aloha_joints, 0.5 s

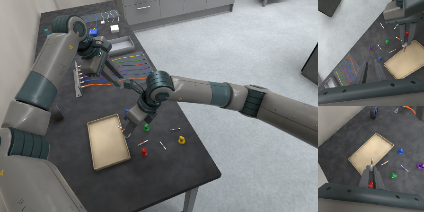R joints 64 4 -66 97 -124 85 -134, 591 190 98, 21 45 -87, 61 -76 -24, 13. L joints 79 31 -56 77 -96 94 -83, 752 168 216, 15 -37 -92, -79 52 -33, 26. Torso joints 663. Camera 143 203 682, 65 -20 -73, -35 -94 -5
[1.384, 0.536, -0.981, 1.335, -1.673, 1.635, -1.456, 0.20, 1.123, 0.062, -1.151, 1.698, -2.164, 1.477, -2.338, 0.10, 0.663]

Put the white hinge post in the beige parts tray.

[1.444, 0.482, -0.990, 1.119, -1.690, 1.638, -1.602, 0.20, 1.121, -0.191, -1.219, 1.331, -2.325, 1.446, -2.152, 0.00, 0.663]
